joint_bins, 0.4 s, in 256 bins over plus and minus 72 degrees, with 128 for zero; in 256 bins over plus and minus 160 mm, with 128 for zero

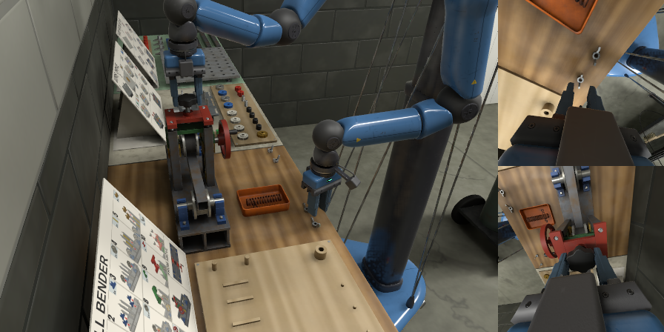R joints -22 41 71 0 -112 -68, 615 1 324, 1 0 -100, 100 1 1, 49. L joints -5 -20 104 0 -85 -65, 305 194 65, 0 0 -100, -94 -34 0, 28. Torso joints 845. Base. Camera 692 954 758, -21 -80 -56, -97 24 1

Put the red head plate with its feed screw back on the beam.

128 127 126 128 130 135 106 128 131 114 128 139 127 75 128 128 128 128
